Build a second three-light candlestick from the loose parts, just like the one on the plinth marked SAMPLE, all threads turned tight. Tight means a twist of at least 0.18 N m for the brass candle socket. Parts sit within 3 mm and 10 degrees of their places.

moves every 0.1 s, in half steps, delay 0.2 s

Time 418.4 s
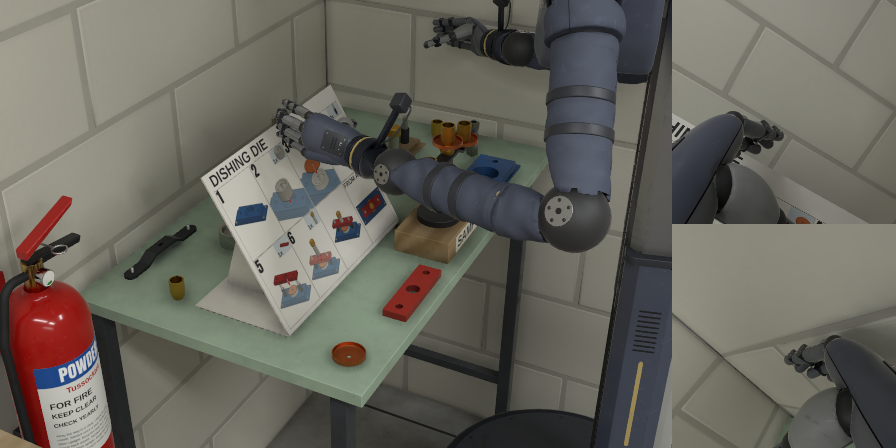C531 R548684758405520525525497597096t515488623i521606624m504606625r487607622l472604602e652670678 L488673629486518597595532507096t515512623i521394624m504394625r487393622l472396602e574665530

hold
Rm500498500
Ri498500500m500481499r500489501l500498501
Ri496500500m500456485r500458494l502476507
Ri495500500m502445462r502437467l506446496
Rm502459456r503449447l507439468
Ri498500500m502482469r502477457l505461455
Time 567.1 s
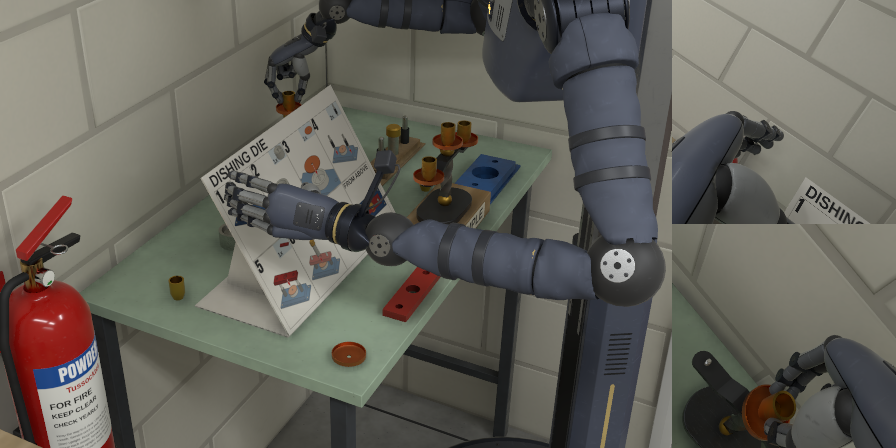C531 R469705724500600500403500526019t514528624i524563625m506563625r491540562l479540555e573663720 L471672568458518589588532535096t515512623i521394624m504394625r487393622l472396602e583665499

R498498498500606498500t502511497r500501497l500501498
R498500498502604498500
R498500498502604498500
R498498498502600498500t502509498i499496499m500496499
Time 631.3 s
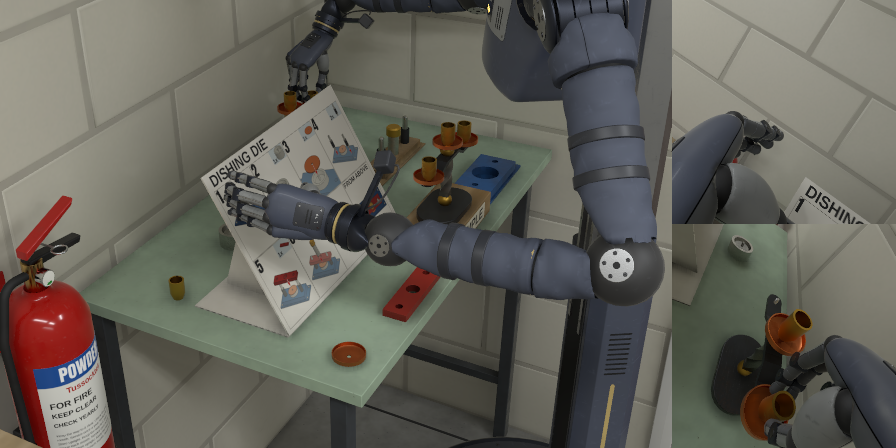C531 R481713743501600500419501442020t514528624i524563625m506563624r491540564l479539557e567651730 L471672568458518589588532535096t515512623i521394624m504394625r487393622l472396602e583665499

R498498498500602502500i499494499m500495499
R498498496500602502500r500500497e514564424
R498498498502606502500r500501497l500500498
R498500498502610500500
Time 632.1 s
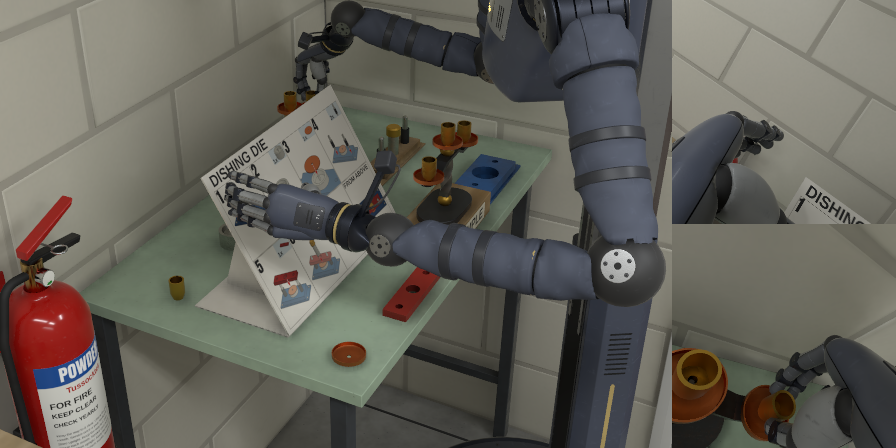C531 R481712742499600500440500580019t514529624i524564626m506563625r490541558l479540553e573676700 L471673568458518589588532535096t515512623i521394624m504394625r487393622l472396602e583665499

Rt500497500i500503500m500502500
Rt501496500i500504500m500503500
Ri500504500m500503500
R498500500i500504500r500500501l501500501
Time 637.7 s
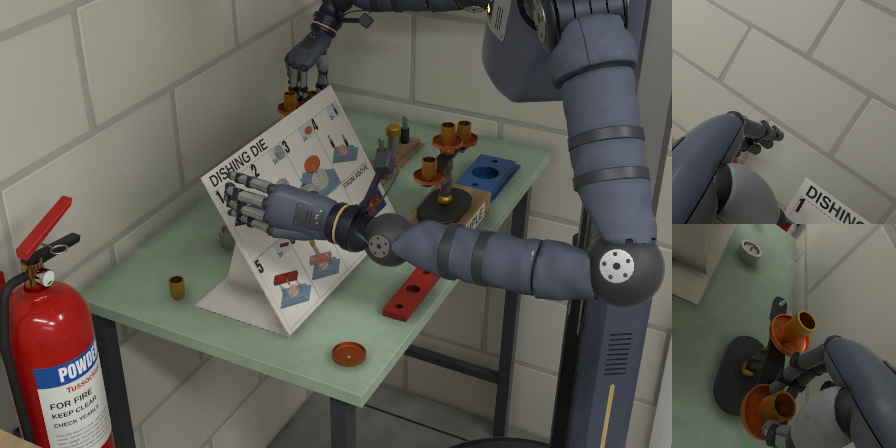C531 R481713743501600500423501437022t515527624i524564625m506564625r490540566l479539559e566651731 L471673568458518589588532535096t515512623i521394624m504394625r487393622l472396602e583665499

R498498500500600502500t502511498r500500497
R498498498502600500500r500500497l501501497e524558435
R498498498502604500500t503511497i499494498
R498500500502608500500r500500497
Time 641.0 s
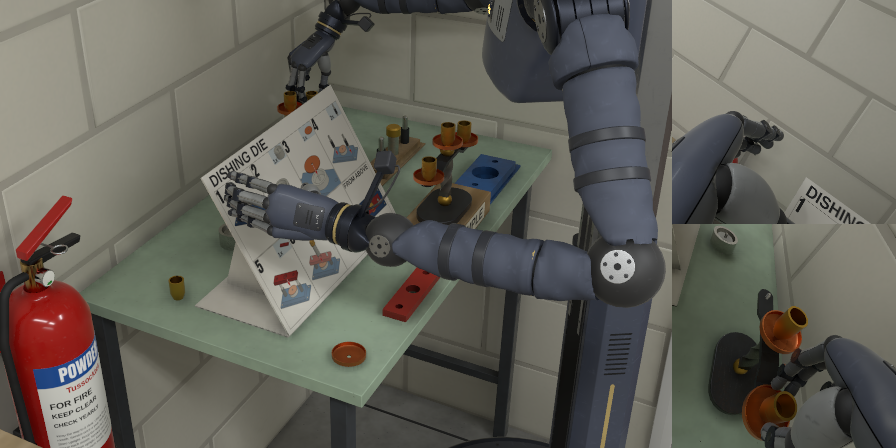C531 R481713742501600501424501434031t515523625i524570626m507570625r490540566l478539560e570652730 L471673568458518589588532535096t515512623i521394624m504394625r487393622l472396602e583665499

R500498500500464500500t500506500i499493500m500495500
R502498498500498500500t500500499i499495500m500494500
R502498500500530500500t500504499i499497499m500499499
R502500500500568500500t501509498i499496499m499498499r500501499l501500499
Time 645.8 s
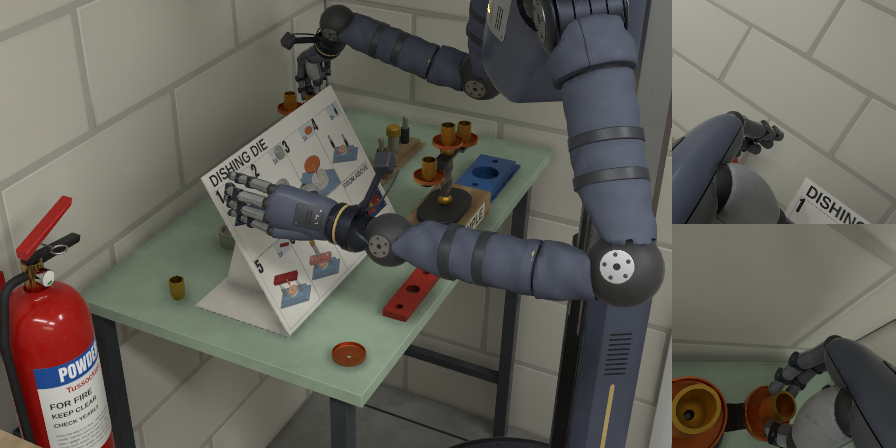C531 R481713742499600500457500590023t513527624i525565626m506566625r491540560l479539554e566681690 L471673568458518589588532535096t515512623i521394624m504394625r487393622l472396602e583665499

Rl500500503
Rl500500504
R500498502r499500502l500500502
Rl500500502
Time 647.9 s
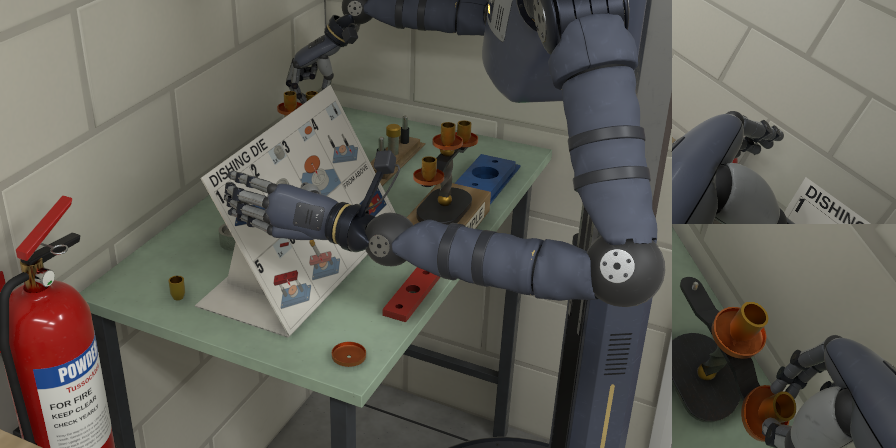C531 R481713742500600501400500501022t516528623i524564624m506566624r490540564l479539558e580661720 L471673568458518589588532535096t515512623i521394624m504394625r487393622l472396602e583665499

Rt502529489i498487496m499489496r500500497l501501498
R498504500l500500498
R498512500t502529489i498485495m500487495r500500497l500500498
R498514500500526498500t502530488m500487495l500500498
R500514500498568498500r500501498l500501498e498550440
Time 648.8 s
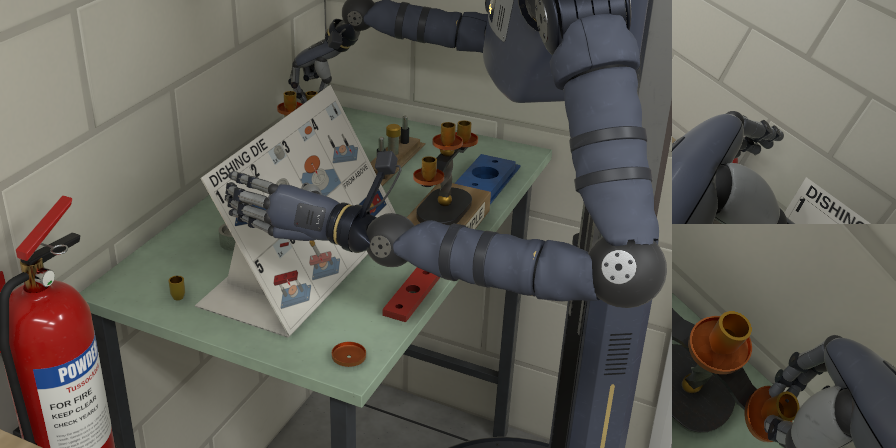C531 R481713742499600500409499541017t515530623i524560624m506564624r490541558l478541552e579670709 L472673568458518589588532535096t515512623i521394624m504394625r487393622l472396602e583665499

R504510504500570498500t505517495i499495498m499491497r500501500
R507510505500536498500t503501500i500501500m500498500r500500501l500500501 L501498506
Rt504498501i500503501m501500500r500499501l500499501
R506508503500504498500t504497500i499503500m500502499
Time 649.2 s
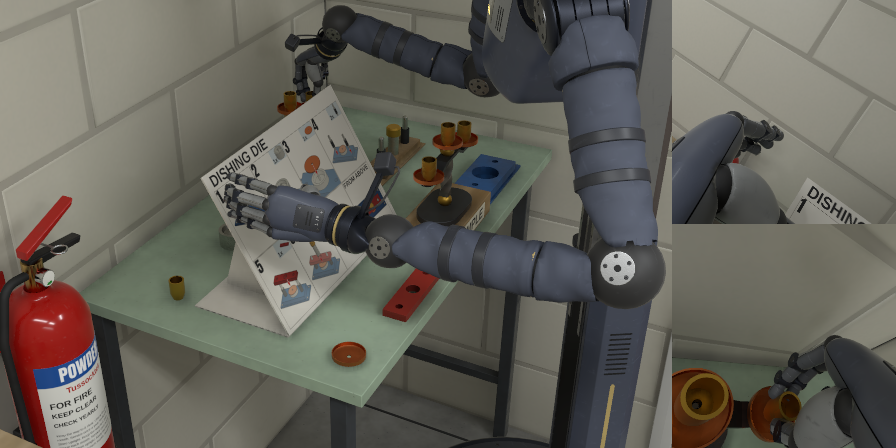C531 R480713742499600500452499588016t509531623i524558624m506566624r490542556l478542551e566680691 L471673567458518589588531535096t515512623i521394624m504394625r487393622l472396602e583665499

R502506500t502497500i499503500m500503500
Rt502495500i499505500m500505500r500500501l501500501 L500500498
Ri500506501m500502501r500500504l501499504
Rt502497501i500506501m500501501r500499504
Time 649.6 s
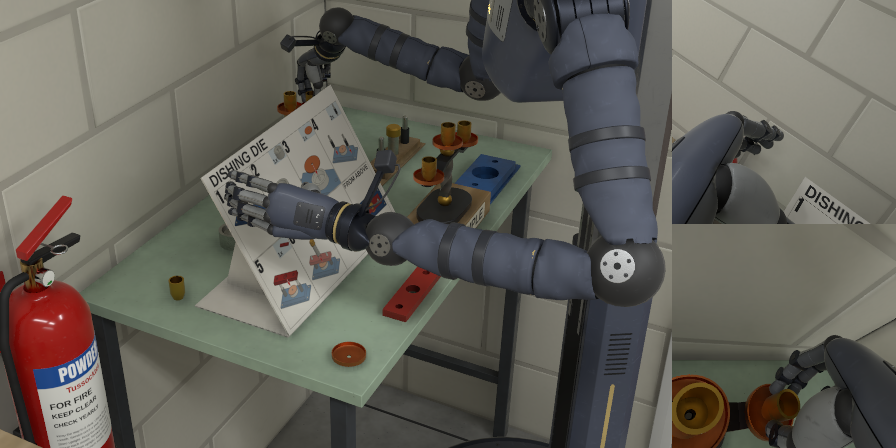C531 R481714743499600500457500590024t512527623i524564624m506568624r490541557l478541552e565681690 L471672568458518589588532535096t515512623i521394624m504394625r487393622l472396602e583665499

R502496500i500503501m500500501r500500506
R500492500m500501500r500500504l500500503
R500490500m500501500l500500502
Rr500500502
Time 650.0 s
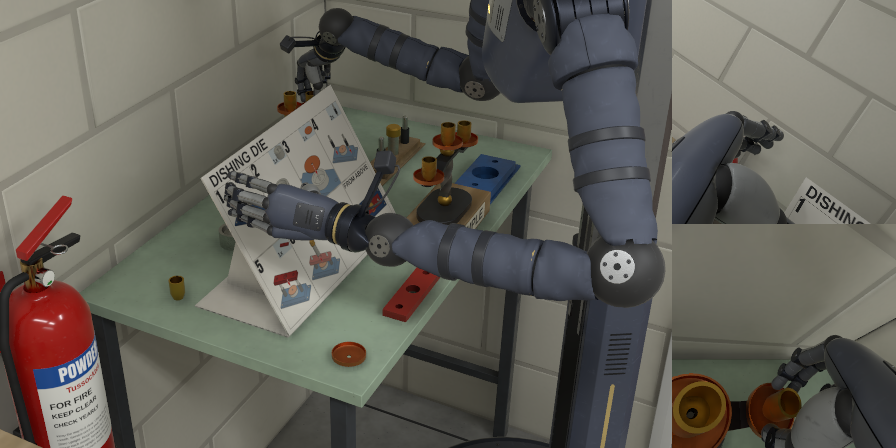C531 R481714742500600500457500590033t515522624i524571625m506570625r490540562l479540556e565681690 L471673568458518589588532535096t515512623i521394624m504394625r487393622l472396602e583665499

Rl500500501
hold
hold
R500498502500488500500
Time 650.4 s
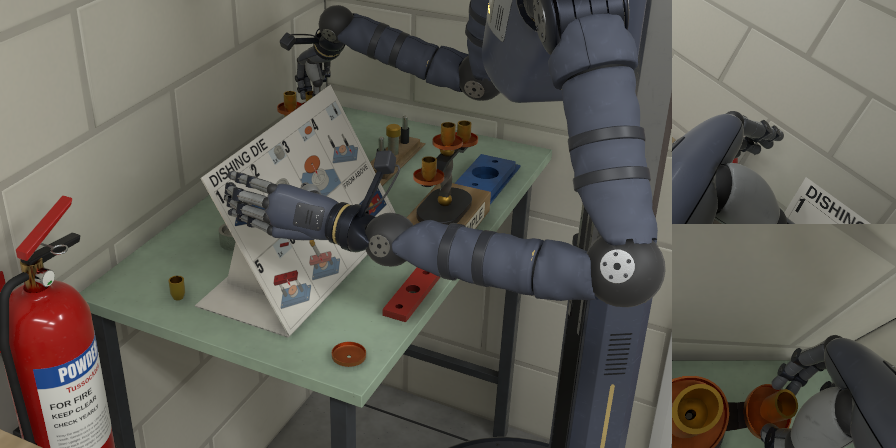C531 R481713742500600500457500590033t515522625i524570626m506571625r490540566l478540558e565681690 L471673568458518589588532535096t515512623i521394624m504394625r487393622l472396602e583665499

R498498502500472500500l501499501
R500498502500446500500
R500498502500422500500
R502498502500412500500
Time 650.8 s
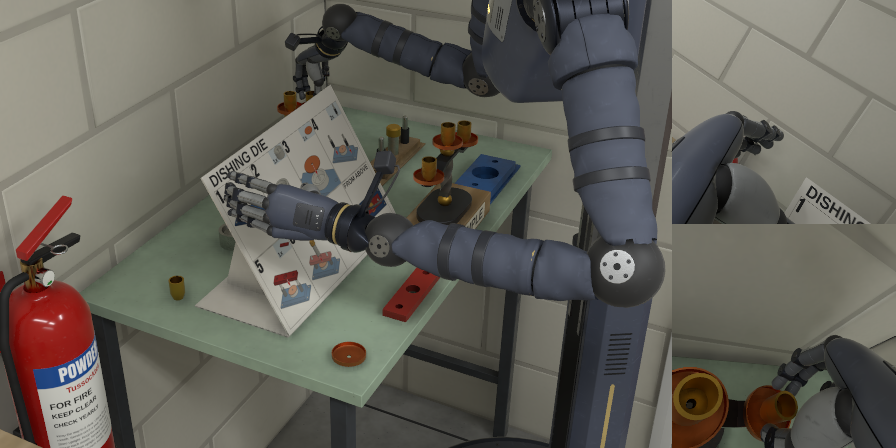C531 R480713742500600500444500583033t515522625i524570626m506571625r490540566l479539559e567680692 L471673568458518589588532535096t515512623i521394624m504394625r487393622l472396602e583665499

R502500502500410500500t500503500i500497500m500497500
R500500500498410500500t501507499i499496499
R498498500498416502500t500503500i500498500
R500498500498446502500t500507498i500496499m500497499r500500499l500500499
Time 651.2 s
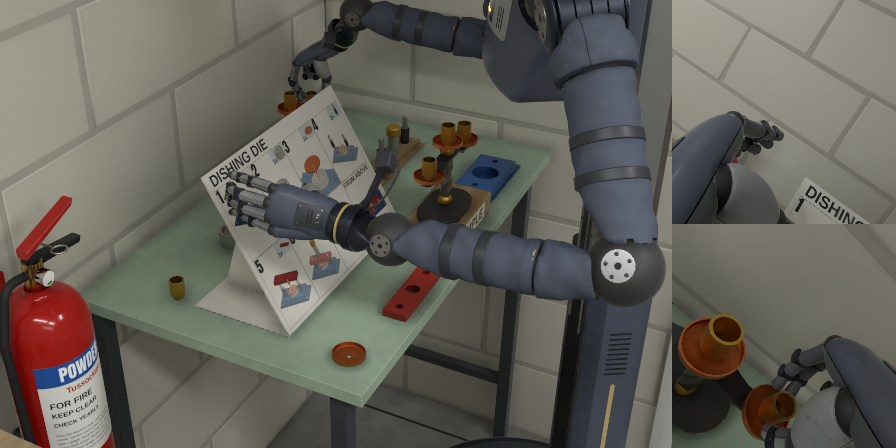C531 R481713743501600501405501533030t515524625i524569626m506569625r490540566l479539560e579671709 L471672568458518589588532535096t515512623i521394624m504394625r487393622l472396602e583665499

R500498502t499499500i500501500m500500501r499500500l500500501
Ri500501500r500500501l500500501
Ri500497501m500497501r500500501
Ri500496500m500494499
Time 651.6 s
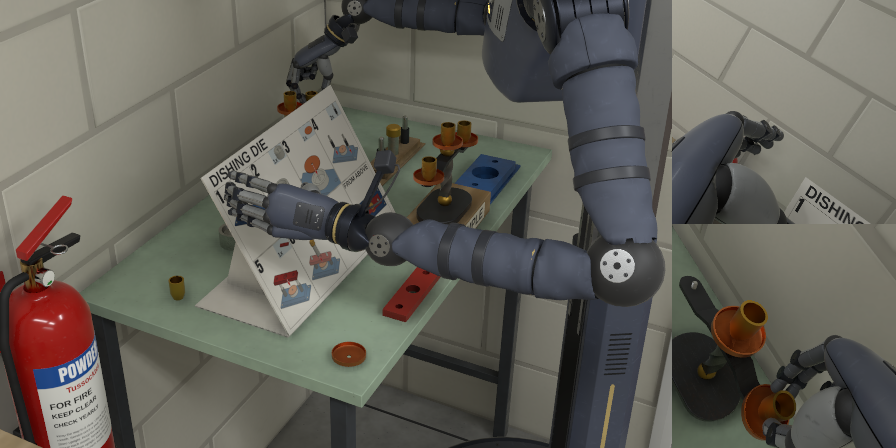C531 R481713743500600500400500501025t515527624i524567625m506567625r490540566l479539560e580661720 L471672568458518589588532535096t515512623i521394624m504394625r487393622l472396602e583665499

Ri500494500m500494499l500500499
Ri500494499m500494499
Rt501505499i500497499m500498499r500500499
Rt502519495i499492497m500493497r500500497l500500498
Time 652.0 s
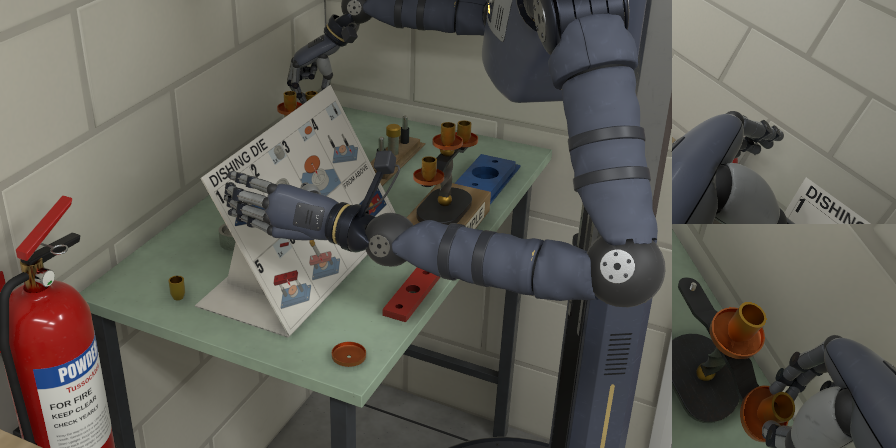C531 R480713743500600500400500501023t515525624i524563626m506563625r490540567l479539560e580661720 L471673568458518589588532535096t515512623i521394624m504394625r487393622l472396602e583665499

Rt503530489i498487495m499488494l501500497
Rt504533487i497485494m499485493r500500497
R500500500i497484494m499484493r500500497l501501497
R500506500m500484492r500500497
R500514500500506500500r500500497l500500498
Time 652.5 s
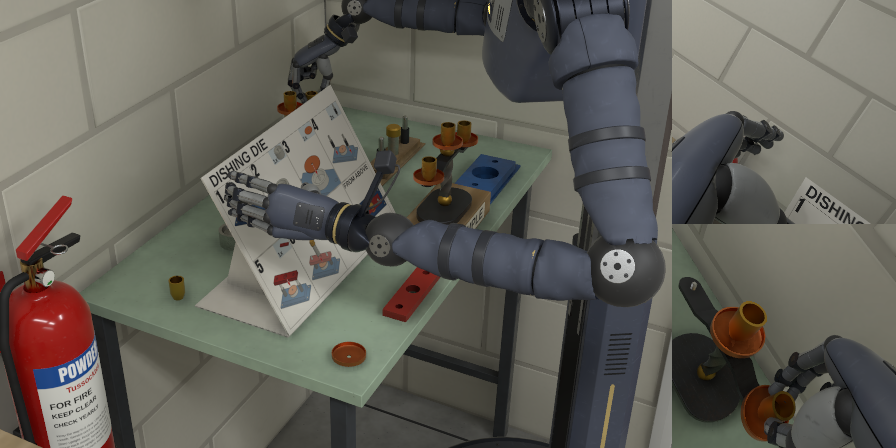C531 R481713743500600500400500501018t514529623i524562625m506562625r490540563l479539557e580662720 L471672568458518589588532535096t515512623i521394624m504394625r487393622l472396602e583665499

R500514498500542500500r500500497l500500498
R502514498500580498500e497560428
R500514500500602498500r500501497l500501498e474578398
R500512500500612498500t511531488m497482492l500501498
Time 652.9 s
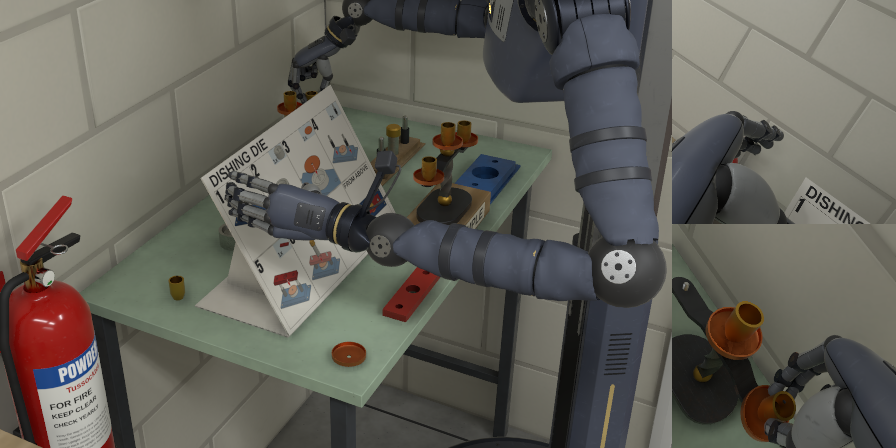C531 R481713743499600500401499513018t512528624i525560625m508562625r490540560l479540554e580664717 L472672568458518589588532535096t515512623i521394624m504394625r487393622l472396602e583665499

R500510498500604498500
R500510500500586498500t514526491i497488496m498484493r500501499
R502508502500554498500t507511498i499496499m500493498
R502508500500524500500t502499500i500502500m502500500r500500501l500500501
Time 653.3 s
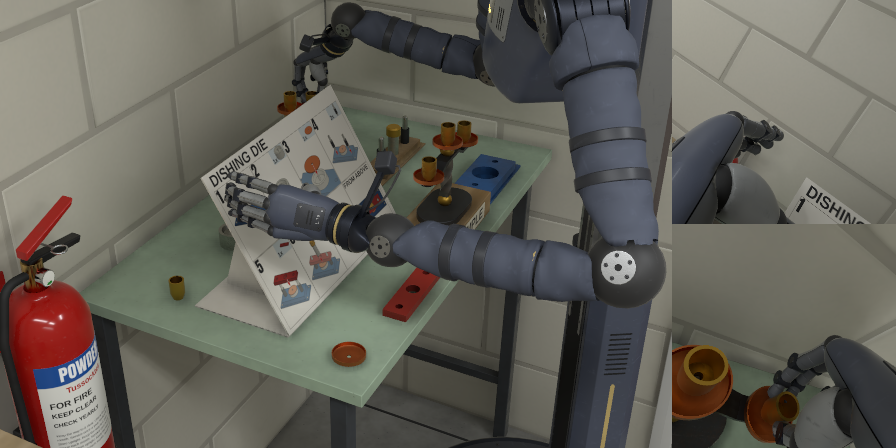C531 R480714742499600500437500577015t506530622i525558624m506563625r490541557l478541552e571678696 L471673568458518589588532535096t515512623i521394624m504394625r487393622l472396602e583665499

Rt502498500i500503500m501502500
Rt502496500i500503500m501504500
R500502498500500498500t502496500i500503500m501504500
Rt505493501i500508500m500507500r500500502l500500502
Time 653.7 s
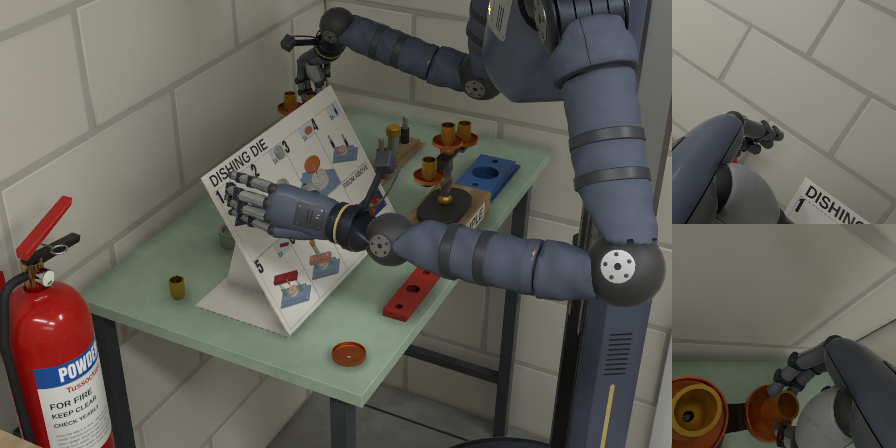C531 R481714743499600500457499590019t505529622i526562625m507564625r491541558l478541552e565681690 L471672568458518589588532535096t515512623i521394624m504394625r487393622l472396602e583665499

Rt506496502i499507500m499505500l500500503
Rt506498501m499503500r500499506l500500503
Rt504500501i499502500m499500500l500500503
hold
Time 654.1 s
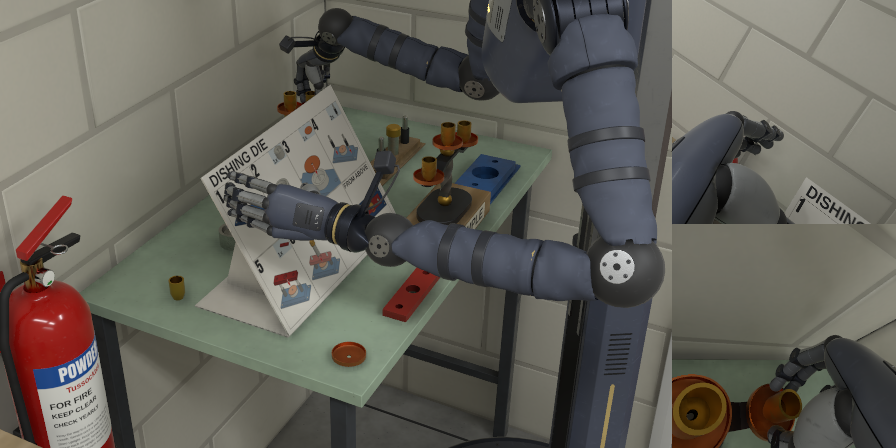C531 R480715742500600500457500590032t510523623i525569625m507571625r491541559l478541554e565681690 L471673568458518589588532535096t515512623i521394624m504394625r487393622l472396602e583665499

R500496500t502500500r500500502l500500502
R500490500t501500500r499500502l501498503
hold
R500496500l500499501
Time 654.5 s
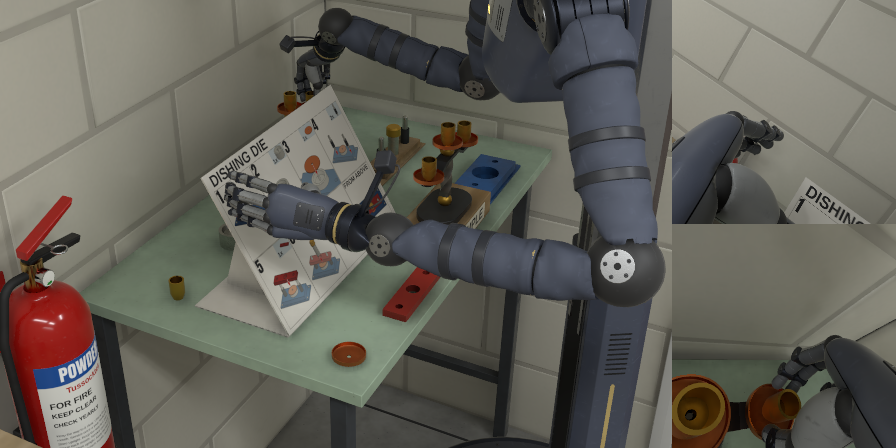C531 R481714742500600500457500590033t514523624i524571625m507571625r491540564l478541557e565681690 L471672568458518589588532535096t515512623i521394624m504394625r487393622l472396602e583665499

L500500500
hold
Rl501500500
R500498500500490500500
R500498500500478500500
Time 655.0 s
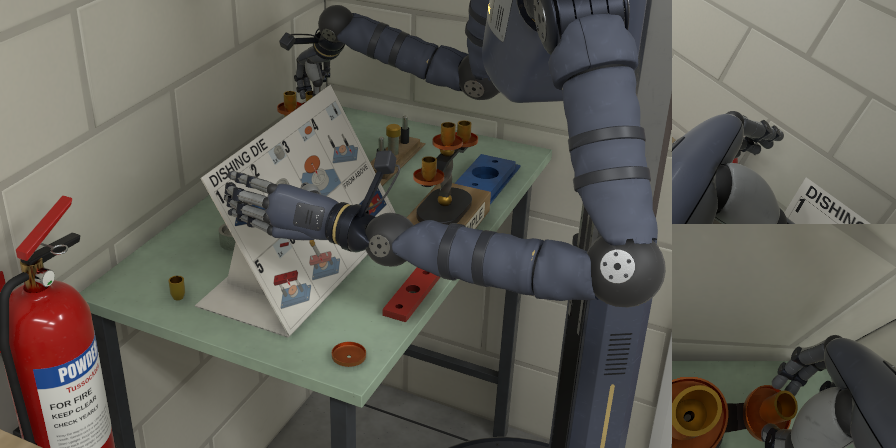C531 R481713742500600500457500590033t514522624i524571625m507571625r490540566l478539559e565681690 L471673568458518589588532535096t515512623i521394624m504394625r487393622l472396602e583665499

R502498502500452500500
R502498500500426500500
R502498502500414500500
R500500502498410502500t501502500i499499500m500498500
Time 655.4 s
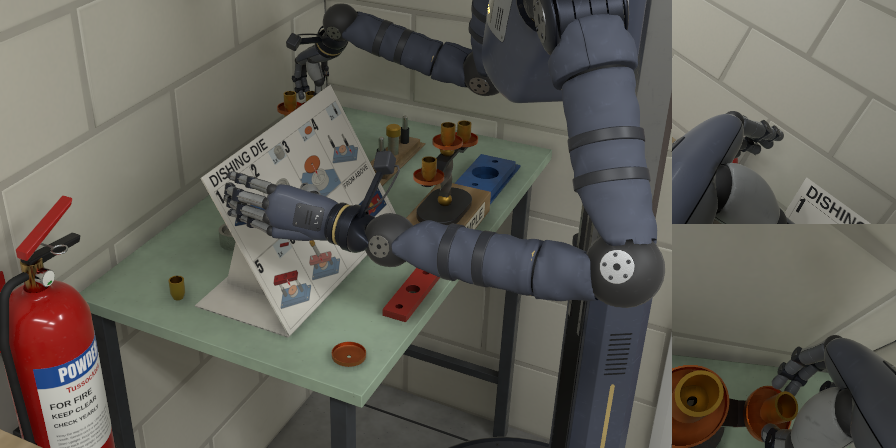C531 R480713742500600500441500581033t514522624i524571625m506571625r490540566l479539559e569679695 L471673568458518589588532535096t515512623i521394624m504394625r487393622l472396602e583665499

R500500500498408502500i499500500m500499500
R500498500498412500500t501512498i499495500m500495499r500501498l500500499
R500498500498440502500t500500501i500500501m499500500r500501500l500500501
Rt501510497i500495499m500494498r500501499l500500499
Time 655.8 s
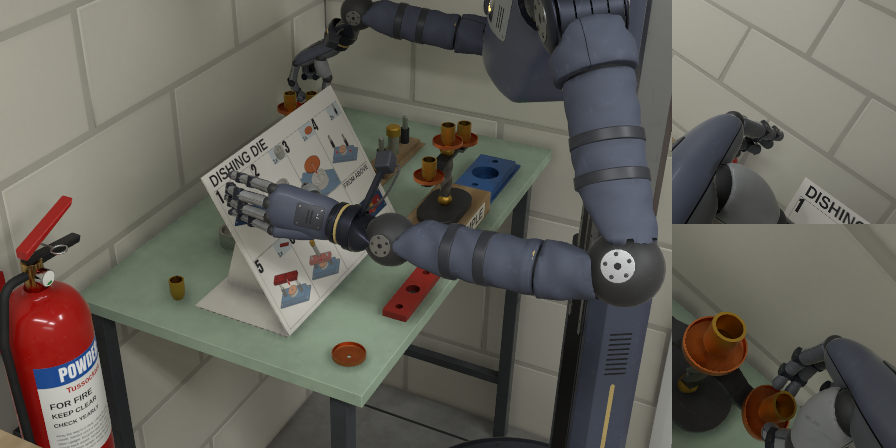C531 R481713742500600501404500527031t515524624i524570625m506570625r490540566l479539559e580667713 L471672568458518589588532535096t515512623i521394624m504394625r487393622l472396602e583665499

R498498500500496502500t502520494i499491498m500491497r500500497l501500497
Rt500498500i500498500m500499501r500500501l501500500
R498498500500500500500t500498501i500502501
Rt501511497i500496499m500496499r500500501l500500501
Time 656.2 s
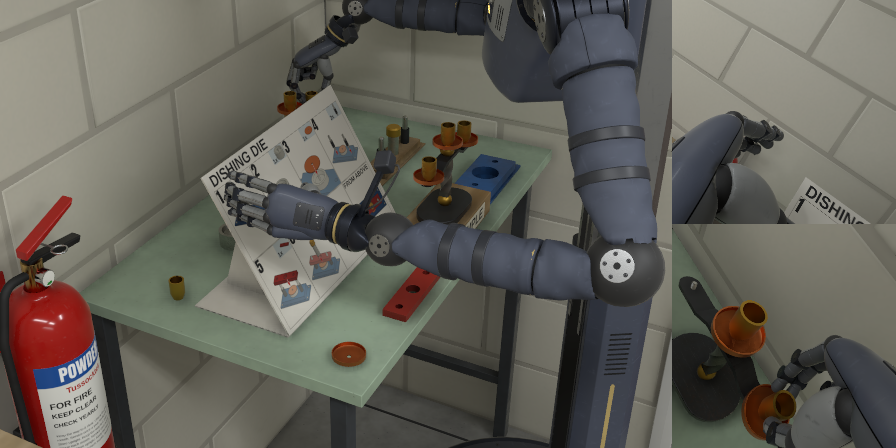C531 R481713743500600500400500501020t516529623i523565624m506565624r490541564l479539558e580661720 L471672568458518589588532535096t515512623i521394624m504394625r487393622l472396602e583665499

Rt502526491i499489496m500489495r500500497l500500498
Rt503531487i498486495m499487493
Rm499488495r500500497l501501497
Rt503530488i498487496m499487495r500500497
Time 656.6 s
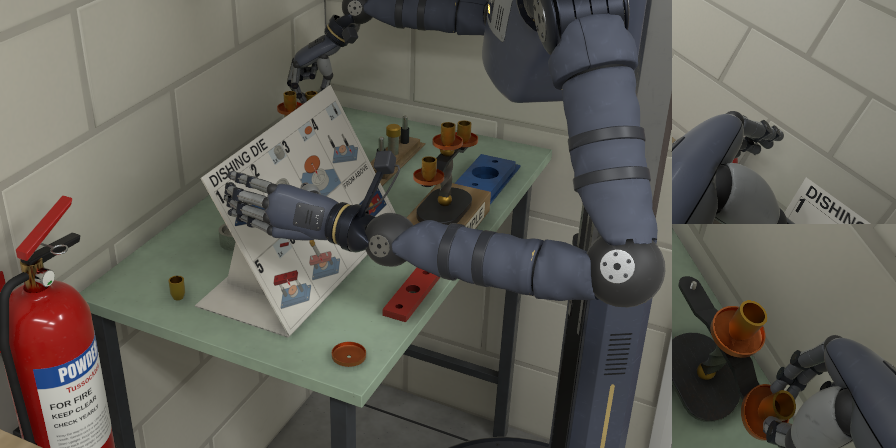C531 R481713743500600500400500501019t516529623i524564624m506564624r490540565l479539558e580661720 L471673568458518589588532535096t515512623i521394624m504394625r487393622l472396602e583665499

R498504498i498486496l501501498
R498512498500502500500r500500497l500500498
R498514500500534500500l500500498
R498514500500574498500r500501497l500500498
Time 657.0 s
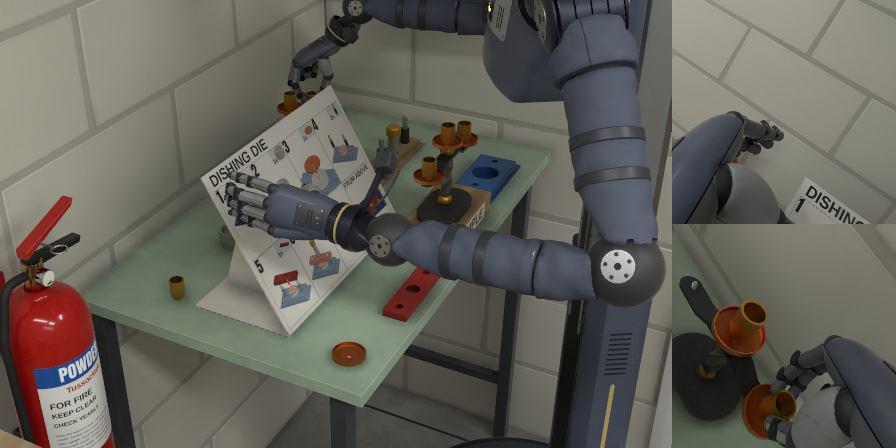C531 R481713743500600500400500501018t515530623i523563624m505563624r490540561l479540555e580661720 L471672568458518589588532535096t515512623i521394624m504394625r487393622l472396602e583665499

R498514500500600498500e478576404
R498514502500610498500t510530488i498488496m500486494r500501498l500501498e452580384
R498512502500606500500
R498508500500592500500t515527490r500501499
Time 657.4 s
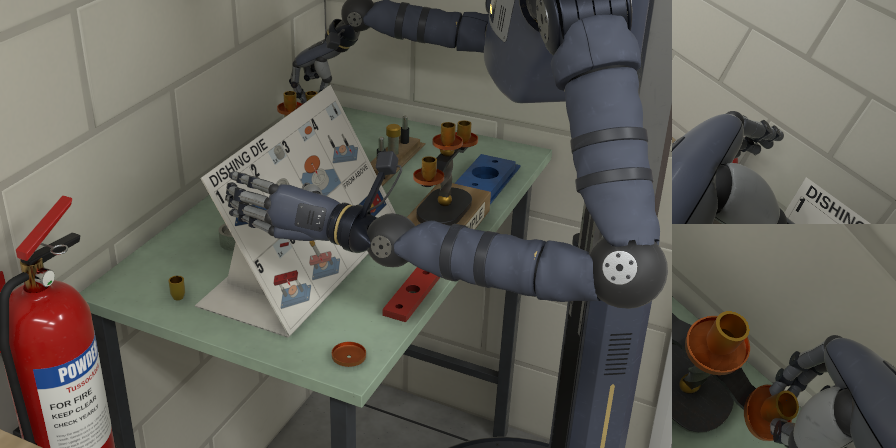C531 R481713742500600500410500544017t508531623i524562624m505564624r490541558l479540553e579671709 L472672568458518589588532535096t515512623i521394624m504394625r487393622l472396602e583665499

R498508498500562500500t509513497i498494498m500494498
R496508496500528498500t501498501i500499500m500502501r500500501l500499501
Rt501497501i500501500m500504501
Rt502496501i500503500m500505501
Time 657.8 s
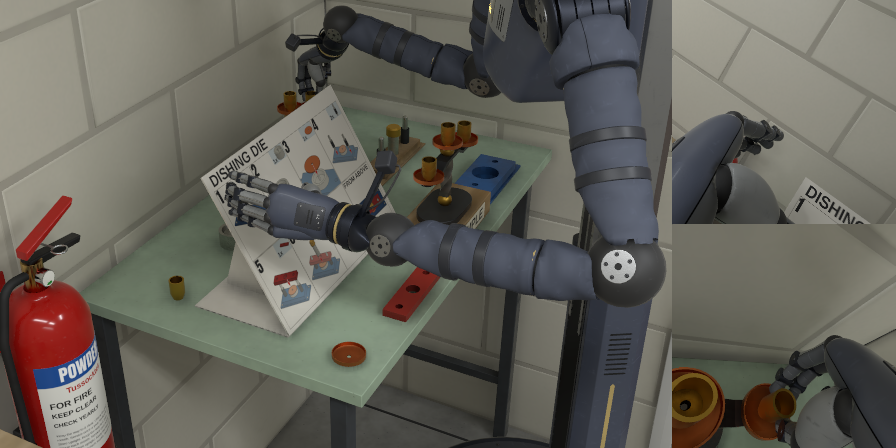C531 R481714743499600500454499589013t505534622i524563625m506561623r490542557l478541551e567680691 L472672568458518589588532535096t515512623i521394624m504394625r487393622l472396602e583665499

R500504498t502496500i500504500m500505500
Rt504494500i500505500m500506500r500500502l501500502
Rt508493501m500503500r500498503
Rt507496501i500503500r500499506l501499505
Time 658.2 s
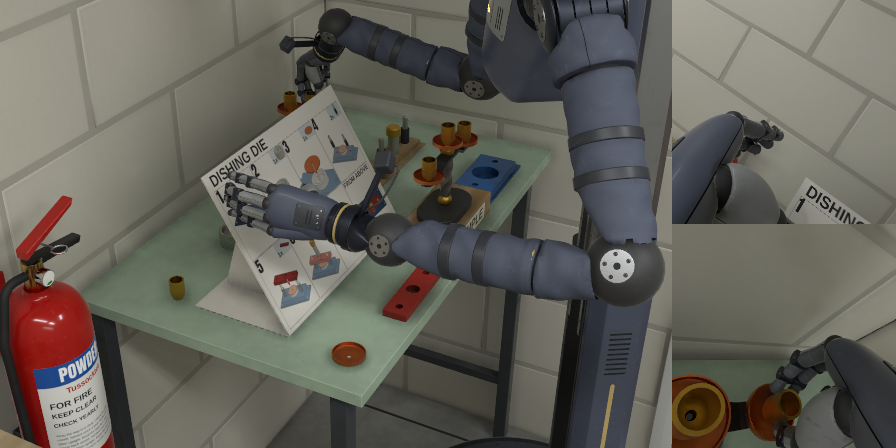C531 R481715743500600500457500590023t505528623i524566625m506567625r490541558l478540552e565681690 L471673568458518589588532535096t515512623i521394624m504394625r487393622l472396602e583665499

R500496500t505498501m500501500
R500492500t503500501m500501501l500500503
R500490500r500500502l500500502
Rr500500502l500500502
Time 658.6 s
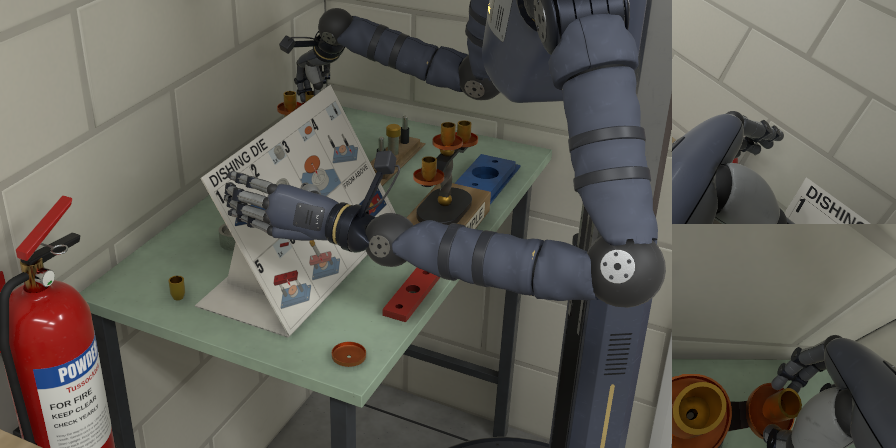C531 R481714742500600500457500590032t513523624i524570625m506570625r490540563l479539557e565681690 L471673568458518589588532535096t515512623i521394624m504394625r487393622l472396602e583665499

hold
hold
R500498502500488500500
R500496502500472500500
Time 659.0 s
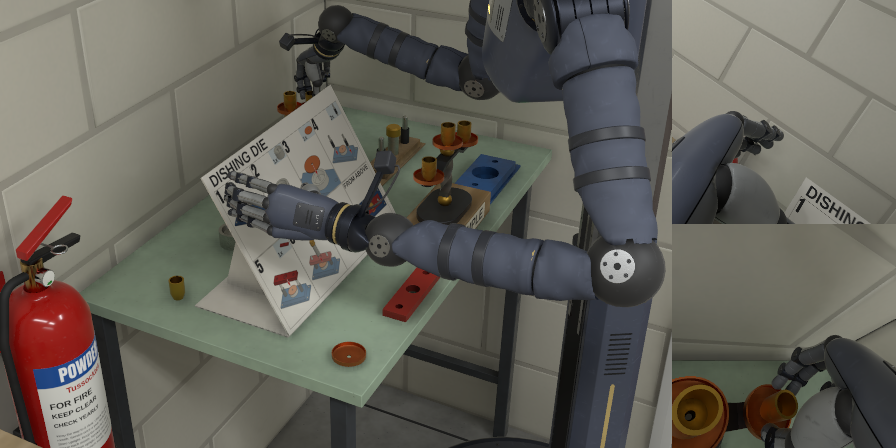C531 R481713742500600500457500590033t515523624i524570625m506571626r490540566l479539559e565681690 L471673568458518589588532535096t515512623i521394624m504394625r487393622l472396602e583665499

R500498502500446500500
R500500502500424500500
R502498502500412500500
R502498500498410502500t500503500i499497501m500497500
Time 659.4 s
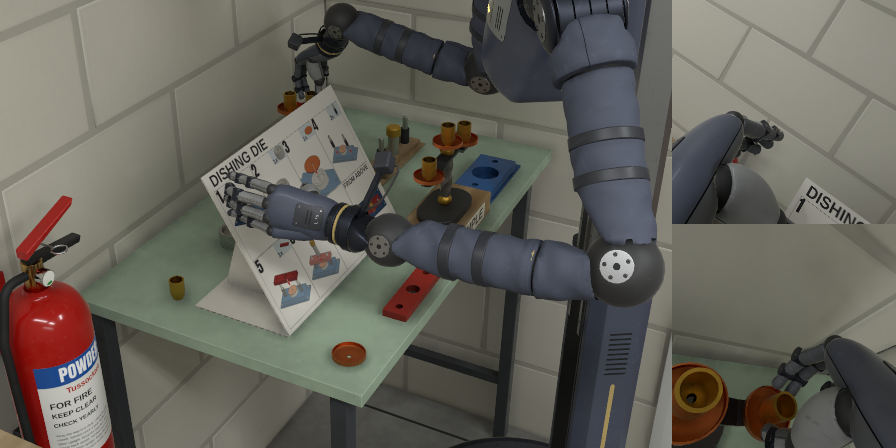C531 R480713743501600500439500579033t515523624i524570625m506571626r490540566l479539559e570679695 L471673568458518589588532535096t515512623i521394624m504394625r487393622l472396602e583665499

R500500500498410502500t501507499i499498500m500496499
R500500500498416502500t500502500i500498500m500498500
R500498502498446502500
hold
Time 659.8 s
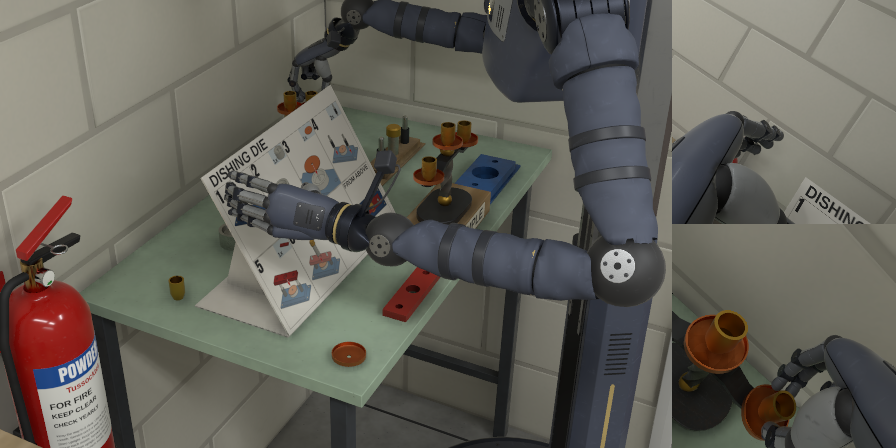C531 R481713743500600501403500525028t515525624i524569626m506569625r490540566l479539559e580667714 L471672568458518589588532535096t515512623i521394624m504394625r487393622l472396602e583665499

hold
R500498498500500500500t500504500i500496500m500495500
Rt500505500i500495500
Ri500495500m500494500
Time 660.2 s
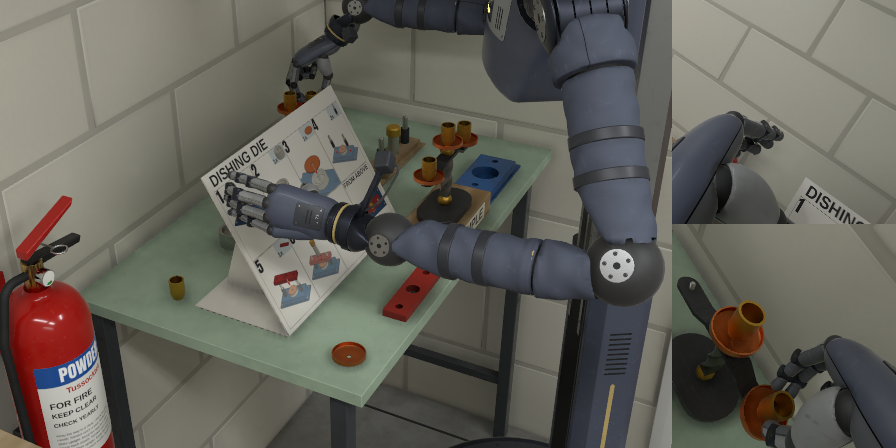C531 R481713743499600500400499501027t515526624i524568625m506568626r490540566l479539559e580661720 L471673568458518589588532535096t515512623i521394624m504394625r487393622l472396602e583665499

Rt500499500i500495500m500494500
Rt500507498i499497499m500497498
Rt502520494i498492497m500492496r500500498l500500498
Rt503533487i498488495m500488493r500500497
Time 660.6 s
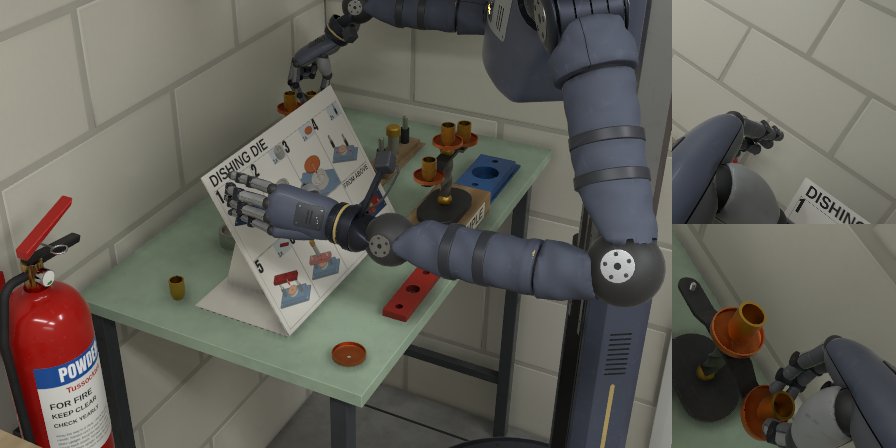C531 R481712743500600500400500501021t515527625i524563626m506563626r490540566l479539559e580661720 L471672568458518589588532535096t515512623i521394624m504394625r487393622l472396602e583665499

R500500500t504535485i498485494m499486493l501500497
Rt504534486m499485493r500500497
R498508500t504533486r500500497l501501498
R498514500500506500500l500500498
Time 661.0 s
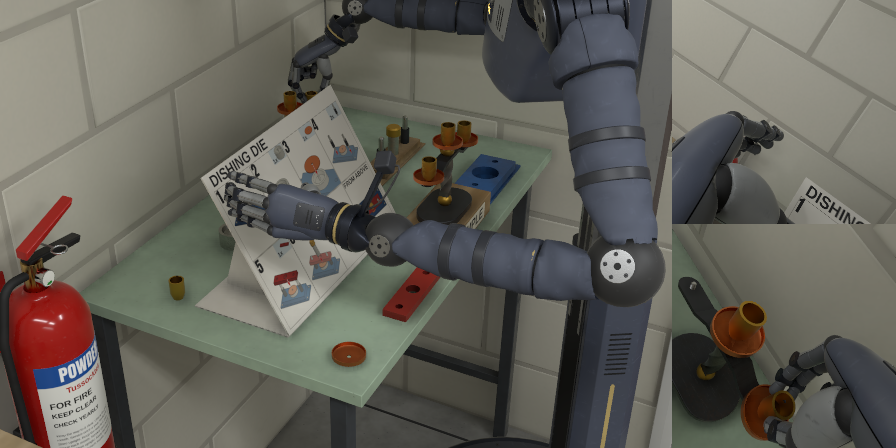C531 R481713743500600500400500501017t515530624i524562625m506562625r490540563l479539557e580661720 L471672568458518589588532535096t515512623i521394624m504394625r487393622l472396602e583665499

R500514500500542498500r500500497l500500498
R500514500500580498500e495560428
R500514500500602498500i497486495r500501497l500501498
R498514502500612500500
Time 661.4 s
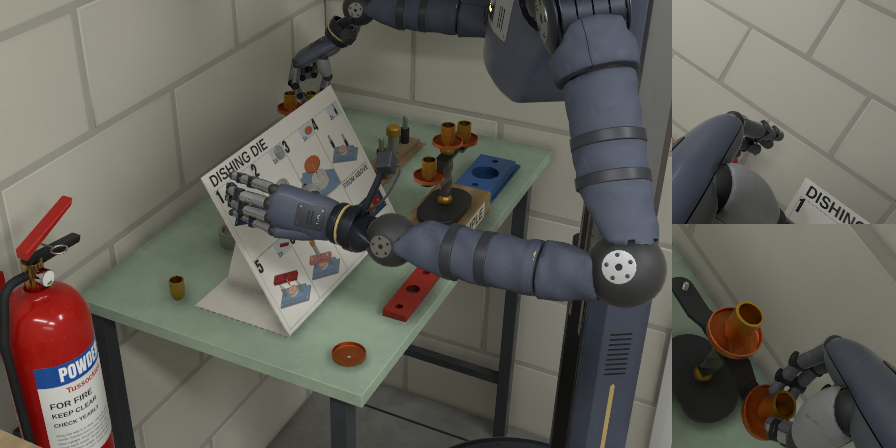C531 R481713743500600500401499513017t513530624i525561624m505562625r490540560l479540555e580663718 L472672568458518589588532535096t515512623i521394624m504394625r487393622l472396602e583665499

R498512504500604500500t514531487m500483492l500501498
R498508500500586498500t515526491i497488496m500486494
R498508496500554498500t508510498i498494498m500496498l501500500
R495504492500522500500t501495501i500499499m500506502r500500501l500500501
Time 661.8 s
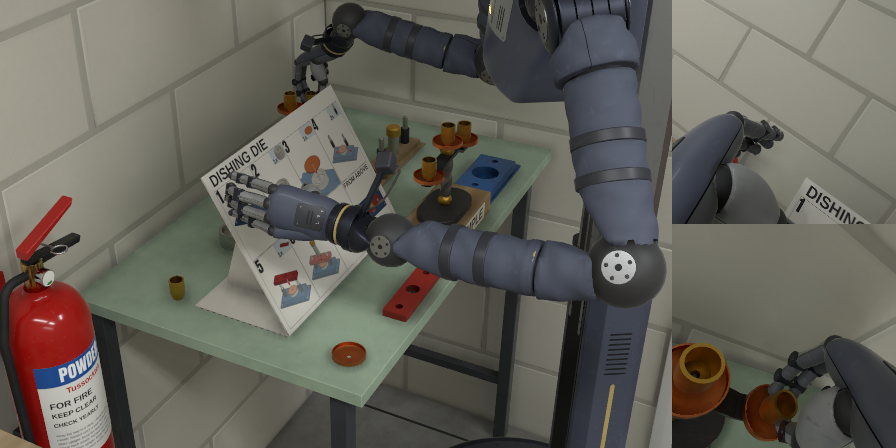C531 R481714743499600500437499577012t504534622i525562625m505561624r491541558l479541552e572678697 L471673568458518589588532535096t515512623i521394624m504394625r487393622l472396602e583665499

Rt498491501i500500499m500511503
Rt499491501i500501499m500510502
Rt500493501i500502500m500507501
Rt504492501i499506500m500506501r500500502l500500502
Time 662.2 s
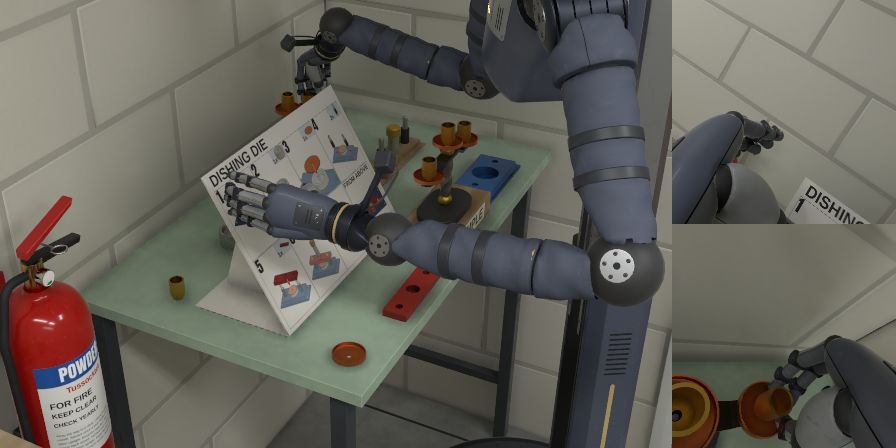C531 R481714743499600500457499590014t505534622i526564625m505561624r491541558l479541553e566681691 L471673568458518589588532535096t515512623i521394624m504394625r487393622l472396602e583665499

Rt507494502i499506501r500499504
Rt507496502i498505501m501503501r500499504l501498503
Rt505498501i499501500m501502500r499500504l501498503
Rt503499500i499499500r499501503l501499503
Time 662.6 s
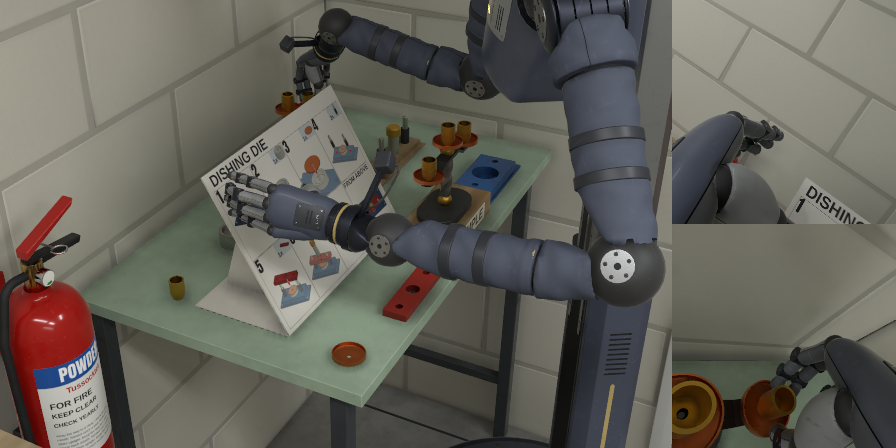C531 R480714743500600500457500590030t509525623i525570625m505569625r491541560l478541554e565681690 L471673568458518589588532535096t515512623i521394624m504394625r487393622l472396602e583665499

R502496502r500500502l500500502 L500500502
R500490500t501500500r500500502l500500502 L500500500
R500492500
R500496500
